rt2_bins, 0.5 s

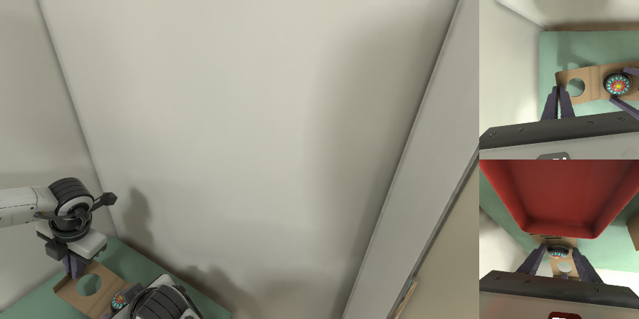R 514 196 20, 53 50 -69, -68 73 0, 69. L 587 320 73, 17 33 -93, -41 -83 -37, 7. Base. Camera 159 -16 570, 87 -15 -46, -16 -99 0

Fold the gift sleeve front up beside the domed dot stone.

0 129 129 133 130 126 128 118 129 129 127 135 125 128 239 128 128 128
